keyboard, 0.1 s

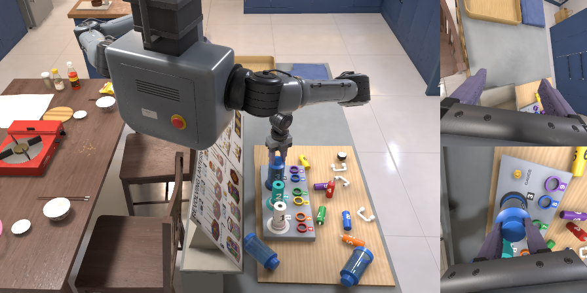R 206 1117 1212, 0 100 0, 93 0 36, 40. L -96 845 1639, 54 76 35, 83 -43 -34, 94. Base. Camera 1304, -2 65 76, 100 2 0

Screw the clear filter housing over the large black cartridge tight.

R> e12 x6
